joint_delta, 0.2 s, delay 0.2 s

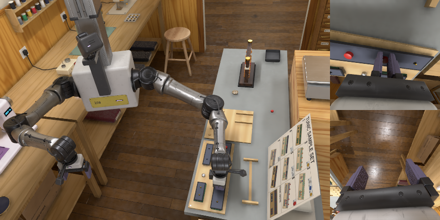R joints 98 21 -87 83 97 -97 62, 576 -70 236, 0 0 -100, 0 -100 0, 94. L joints 61 61 -62 71 77 -88 81, 553 540 33, 0 0 -100, 96 -27 0, 15. Torso joints 235. Base. Camera 1348 426 1243, -74 -8 -66, 1 99 -12

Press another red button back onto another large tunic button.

R501500500500500499500500 L502501501502500495501494 B500500500
